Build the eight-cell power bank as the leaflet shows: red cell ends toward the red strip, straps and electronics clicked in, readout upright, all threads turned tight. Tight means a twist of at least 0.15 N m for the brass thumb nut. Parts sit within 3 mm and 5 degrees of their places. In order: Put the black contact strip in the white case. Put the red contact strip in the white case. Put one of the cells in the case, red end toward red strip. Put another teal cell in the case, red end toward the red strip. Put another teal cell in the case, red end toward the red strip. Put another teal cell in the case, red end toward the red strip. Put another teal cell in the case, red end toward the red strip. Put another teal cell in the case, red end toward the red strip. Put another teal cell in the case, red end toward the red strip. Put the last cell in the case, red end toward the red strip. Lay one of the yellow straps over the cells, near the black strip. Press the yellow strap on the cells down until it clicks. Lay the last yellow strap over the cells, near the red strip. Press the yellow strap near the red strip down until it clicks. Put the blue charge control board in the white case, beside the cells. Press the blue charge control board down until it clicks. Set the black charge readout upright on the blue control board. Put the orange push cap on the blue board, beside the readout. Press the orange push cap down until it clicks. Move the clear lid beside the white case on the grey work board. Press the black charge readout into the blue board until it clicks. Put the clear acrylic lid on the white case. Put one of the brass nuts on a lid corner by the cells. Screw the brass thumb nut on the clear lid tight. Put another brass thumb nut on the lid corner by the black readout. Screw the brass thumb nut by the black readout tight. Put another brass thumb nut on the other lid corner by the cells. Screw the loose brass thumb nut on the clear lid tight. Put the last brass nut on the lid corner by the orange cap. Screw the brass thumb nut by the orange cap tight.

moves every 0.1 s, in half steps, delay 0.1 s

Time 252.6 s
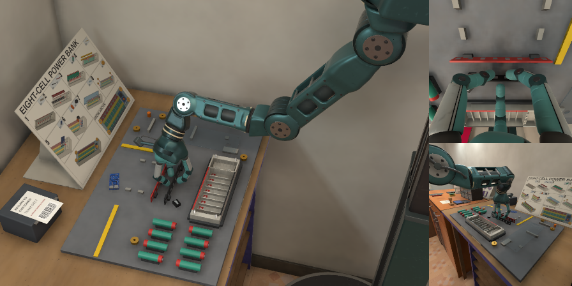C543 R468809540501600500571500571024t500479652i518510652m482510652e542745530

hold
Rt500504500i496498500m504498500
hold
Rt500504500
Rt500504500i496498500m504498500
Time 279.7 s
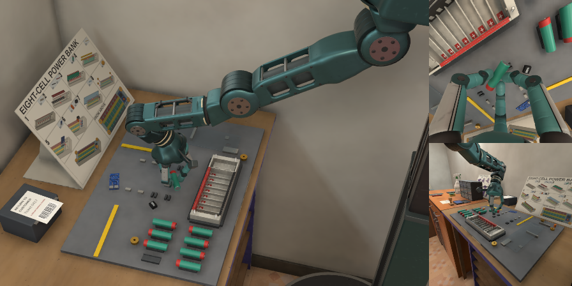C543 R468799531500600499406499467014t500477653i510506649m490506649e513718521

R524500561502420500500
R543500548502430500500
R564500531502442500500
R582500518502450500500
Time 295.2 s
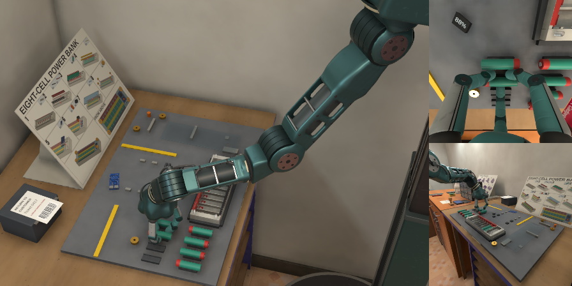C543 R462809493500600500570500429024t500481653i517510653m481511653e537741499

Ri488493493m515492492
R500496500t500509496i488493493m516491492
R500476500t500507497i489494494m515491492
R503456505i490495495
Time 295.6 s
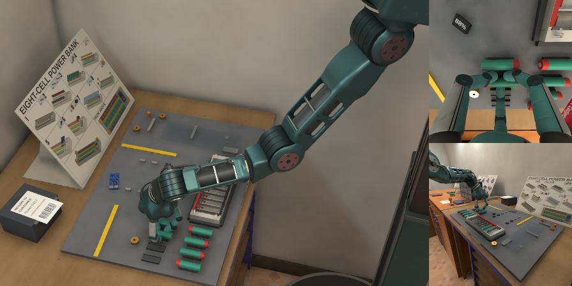C543 R462809493500600500570500429018t500485651i513507650m481511652e537742499

R522450526i491495495m515491493
R544456550
R560472567
R568488578
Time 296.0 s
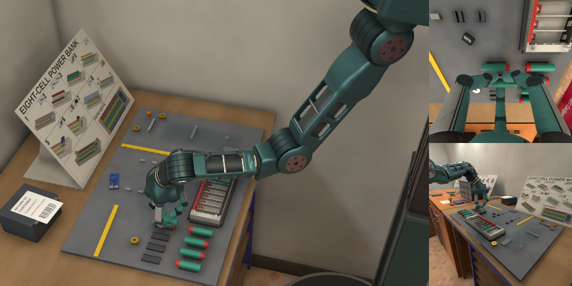C543 R468799499500600500570500429016t500487650i511506649m480512653e543746503

R571500581
R569502581
R568500578
R568500578
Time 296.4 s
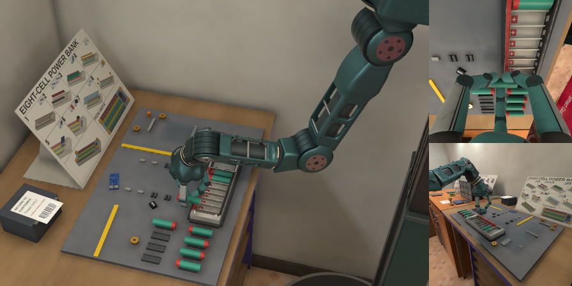C543 R483799516500600500570500429016t500487650i511506649m480512653e558754511

R568500576
R565500574500500500500
R554500562
R539502545t500502500i497498499m512493495
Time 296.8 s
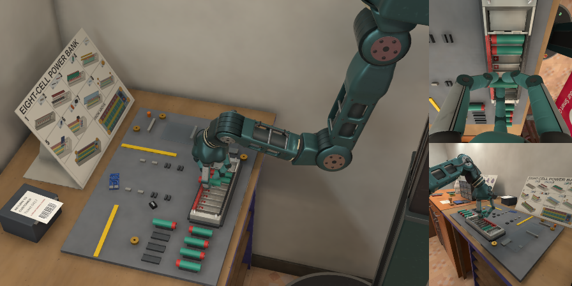C543 R497799532500600500570500429016t500487650i510506649m480512653e572758515

R520510524
R507516507t500502499
R498514500m511493495
R498510500t500501499i498499499m510494495
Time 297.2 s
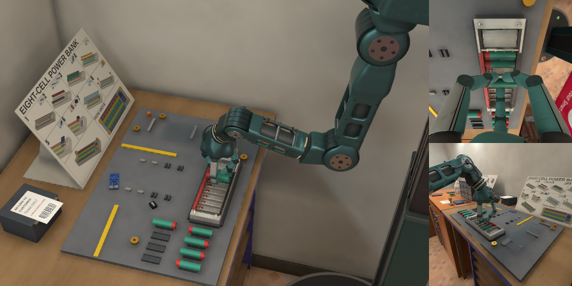C543 R500801536500600500570500429016t500487651i511506650m480512653e577758516

Rt500500499m509495496
Rt500501499m511494495
Rt500502499i496498498m512493495
hold
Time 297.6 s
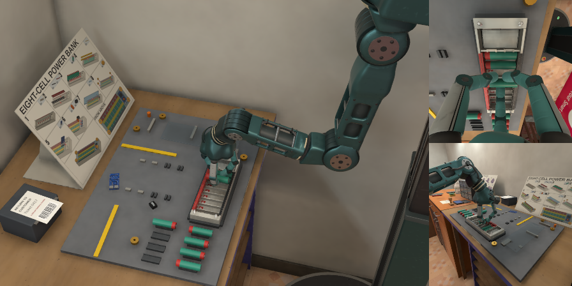C543 R500802536500600500570500429017t500486650i511506650m480512653e577758516

hold
R502506502503498507500
R501512504504498513500
R504514503504498513500
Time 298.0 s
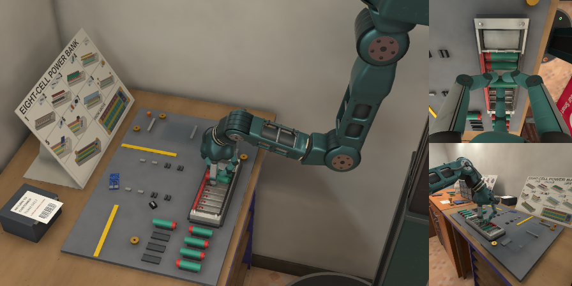C543 R500803537497600501571503429017t500486650i511506650m480512653e578758516

R502510502503500509500
R502508500500500502500
R502508498498500498500
R500508500498500489500
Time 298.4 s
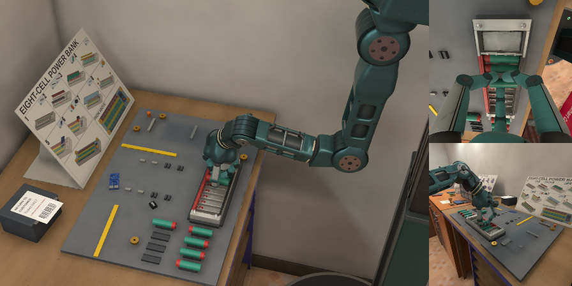C543 R501805537493600502571507429017t500486650i511506650m480512653e582759515

R498508500496500485500
R498506500496500489500
R500502500
Rt500502499i495497498m513493494
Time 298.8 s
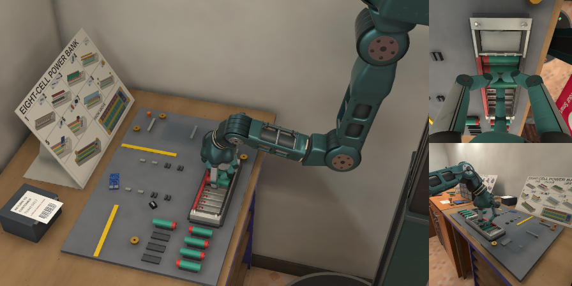C543 R500806537500600500571500429016t500487650i511506650m480512653e578758516

Rt500504499i494497497m514492493
Rt500502499i496498498m512493494
Rt500501500i497498499m511493495
Rt500497501i502501500m507496497
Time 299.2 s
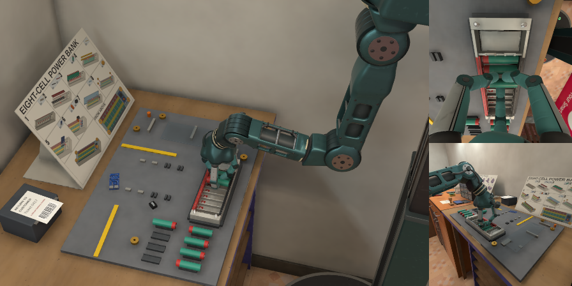C543 R501806537500600500571500429016t500487650i511506650m480512653e578758516

Rt500491502i508505502m502499499
Rt500488502i510506502m499501499
Rt500488503i510506502
Rt500489503i509505502
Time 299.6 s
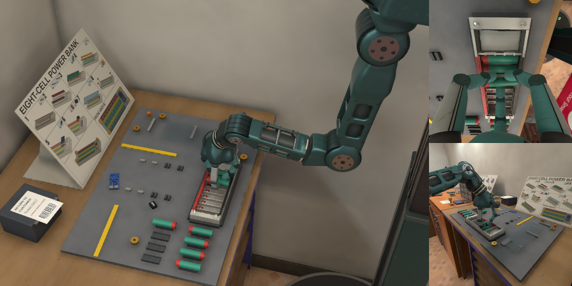C543 R501806537500600500571500429025t500481650i516509651m479512653e578758516

Rt500491503i508505503
R500506502i507504502
R498498500t500493502
R497480495500504498500t500494502i506503502
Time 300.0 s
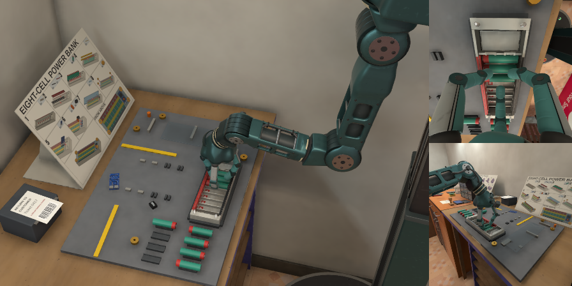C543 R501805537500600500571500429034t500475652i522513652m478512652e578758516

R485466481500516500500t500501500i498499500m503498499
R463468453500536500500t500510497i490494496m508495497
R447478428500552500500t500504499i498499499m500500501
R437490416500562500500t500501500i499500500m497501501
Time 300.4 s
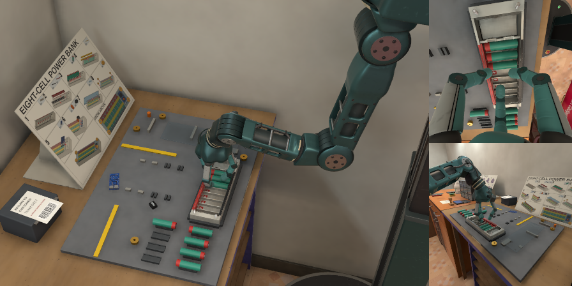C543 R496800531500600500557500418028t500476652i520512651m483510651e572758515

R435496414500564500500t500498501
R435498414500566500500
R435498414498566500500
R437498416498564500500
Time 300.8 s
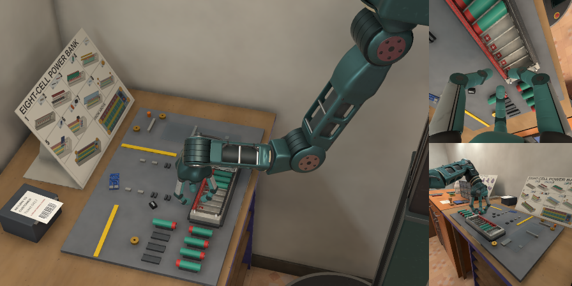C543 R483799512500600501514501401034t500475653i522513652m478512652e552752509

R444500424498556500500
R455500440500546500500
R471500458500532500500
R487500482500516500500
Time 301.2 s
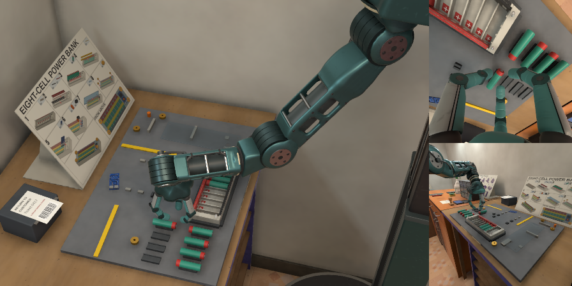C543 R472799498500600501477501403034t500475653i522513652m478513652e533738500

R497500495
hold
hold
B503500500
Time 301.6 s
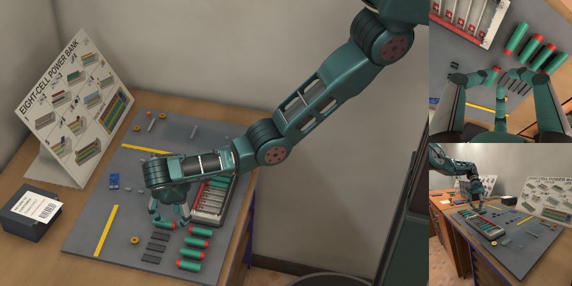C543 R471799496500600500473500404034t500475653i522513652m478513652e529735498

B511500500
B521500500
B522500500
B513500500
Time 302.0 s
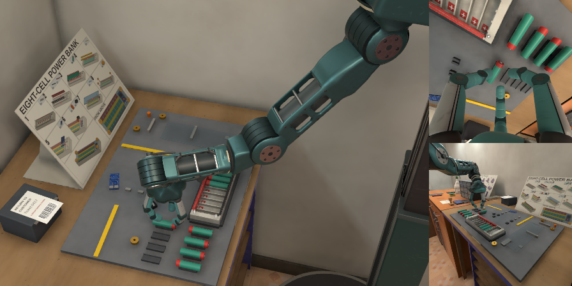C543 R466798498500600500473500404034t500475653i522513652m478513652e525735499

hold
hold
hold
R506502499 B500500500
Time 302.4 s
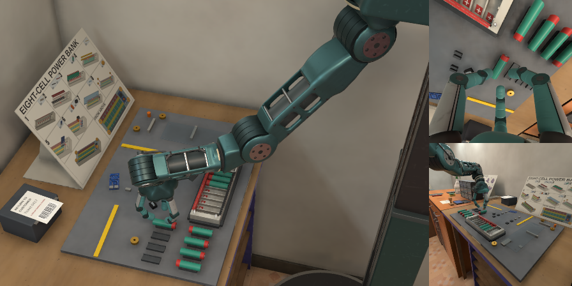C543 R464799499500600500473500404034t500475653i522513652m478513652e522735500

R495514503
R491516505
R496510501
hold
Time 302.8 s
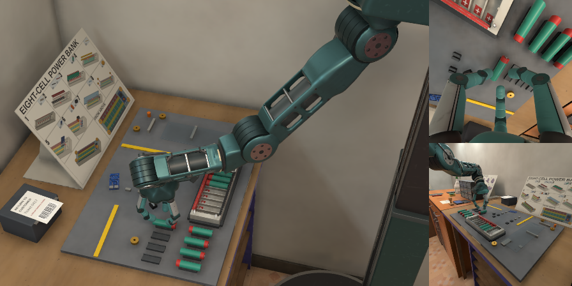C543 R463801499501600500473500404034t500475653i522513652m478513652e522735500

hold
hold
hold
R496502501
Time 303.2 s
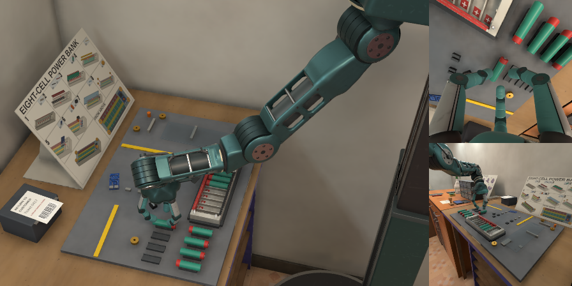C543 R464801499500600500473500404034t500475653i522513652m478513652e522735500

hold
R500502500
R502516498500498500500
R502532498500496500500
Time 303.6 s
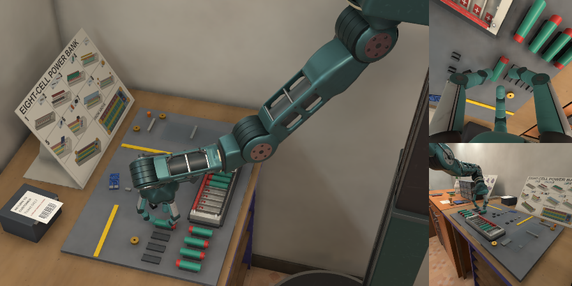C543 R463802499500600500473500404034t500475653i522513652m478513652e522735500

R502540500
R500536500
R500522500
R500508500
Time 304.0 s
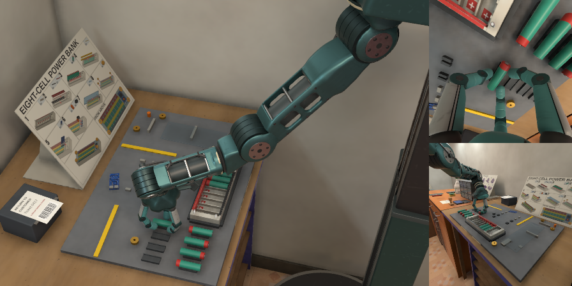C543 R464809499501600500475500403034t500475653i522513652m478513652e520733500

hold
hold
Rt500503500i498499500m502499500
Rt500505500i496498500m504498500
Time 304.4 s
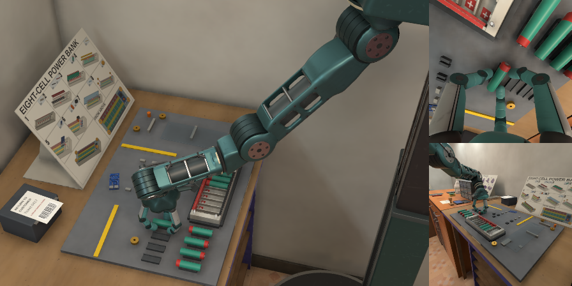C543 R464809499500600500475500403034t500475653i522513652m478513652e520733500

Rt500505500
Rt500505500i496498500m504498500
Rt500503499i498499499m502499499
Rt500507497i493496497m507496497
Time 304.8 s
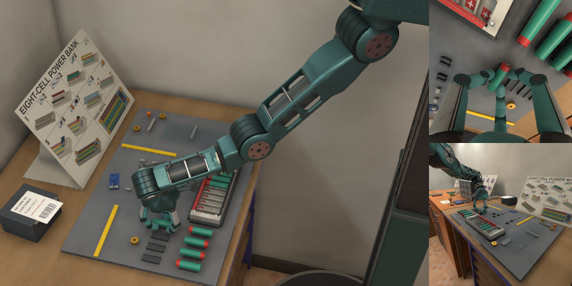C543 R464809499500600500475500403027t500479653i519511653m481511653e520733500

Rt500511495i488493494m512493494
Rt500512494i488493493m513493493
R500496500t500513495i488493494m512493494
R500474502500502500500m510494495
